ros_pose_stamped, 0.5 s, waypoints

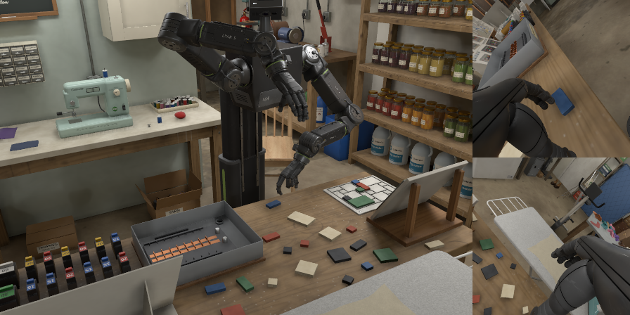R 490 -289 461, 0 0 -100, 100 0 0, 81, tips 13 -10 103, 18 89 104, 3 90 105, -11 90 102, -24 88 86. L 279 -87 58, 0 1 -100, 9 100 1, 68, tips 13 1 104, 20 -79 106, 6 -80 105, -9 -34 56, -18 -33 50. Base. Camera 1303 -1121 837, -73 56 -41, 62 78 -3
right_pose: {position: {x: 0.4904, y: -0.2886, z: 0.4607}, orientation: {x: -0.707, y: -0.707, z: 0.001, w: 0.001}}
right_gripper: {position: 0.0806}
right_thumb: {thumb_x: 0.0125, thumb_y: -0.0103, thumb_z: 0.1033}
right_index: {index_x: 0.0178, index_y: 0.0890, index_z: 0.1043}
right_middle: {middle_x: 0.0033, middle_y: 0.0896, middle_z: 0.1053}
right_ring: {ring_x: -0.0106, ring_y: 0.0899, ring_z: 0.1022}
right_little: {little_x: -0.0237, little_y: 0.0878, little_z: 0.0858}
left_pose: {position: {x: 0.2795, y: -0.0875, z: 0.0578}, orientation: {x: 0.044, y: 0.999, z: 0.003, w: 0.000}}
left_gripper: {position: 0.0680}
left_thumb: {thumb_x: 0.0129, thumb_y: 0.0009, thumb_z: 0.1043}
left_index: {index_x: 0.0200, index_y: -0.0794, index_z: 0.1055}
left_middle: {middle_x: 0.0057, middle_y: -0.0800, middle_z: 0.1052}
left_ring: {ring_x: -0.0086, ring_y: -0.0336, ring_z: 0.0556}
left_little: {little_x: -0.0181, little_y: -0.0332, little_z: 0.0501}
base: {forward: 0.0000, left: 0.0000, turn_left: 0.000}

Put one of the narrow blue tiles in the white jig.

right_pose: {position: {x: 0.4903, y: -0.2888, z: 0.4607}, orientation: {x: -0.707, y: -0.707, z: 0.000, w: 0.000}}
left_pose: {position: {x: 0.2604, y: -0.1500, z: 0.0415}, orientation: {x: 0.031, y: 1.000, z: 0.001, w: 0.003}}
left_index: {index_x: 0.0199, index_y: -0.0801, index_z: 0.1054}
left_middle: {middle_x: 0.0057, middle_y: -0.0802, middle_z: 0.1052}
left_little: {little_x: -0.0179, little_y: -0.0332, little_z: 0.0502}
